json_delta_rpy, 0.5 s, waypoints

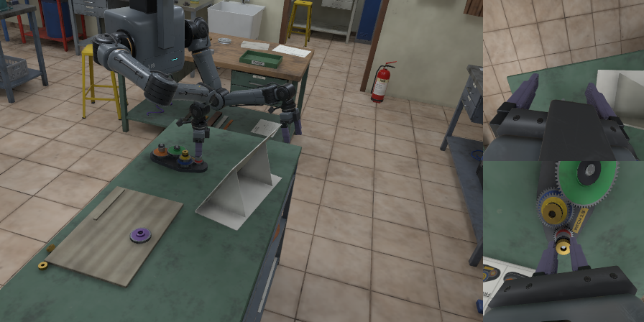R 324 -20 86, 0 0 -100, -64 76 0, 27. L 608 310 151, 34 0 -94, 0 -100 0, 94. Base. Camera 1355 -1163 1031, -48 69 -54, 79 61 8

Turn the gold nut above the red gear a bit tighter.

{"right": {"position": {"x": 0.2, "y": 0.1, "z": -0.1}, "rotation": {"roll": 0.0, "pitch": 0.0, "yaw": -0.4}, "grip": 0.41}, "left": {"position": {"x": 0.0, "y": 0.0, "z": 0.2}}, "base": {"forward": 0.0, "left": 0.1, "turn_left": 0.0}}
